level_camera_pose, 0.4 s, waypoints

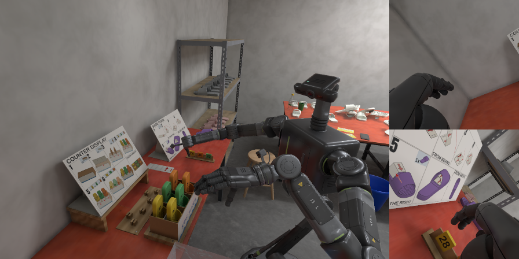R -34 767 1394, 16 92 34, -17 -32 93, 76, tips 15 1 124, 24 92 125, 7 93 125, -10 40 66, -21 39 60. L 63 441 528, -57 82 -5, 82 57 7, 96, tips 15 12 123, 21 -106 124, 4 -106 125, -13 -107 122, -28 -104 102. Base. Camera 867, 1 40 92, 100 -2 0
R491692599516592534483468593076t500500500i500500500m500500500r500500500l500500500 L516610382443582495582557507096t500500500i500500500m500500500r500500500l500500500 B500500500

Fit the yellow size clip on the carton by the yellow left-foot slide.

R498696616514589542528455585076t500499500l500500499
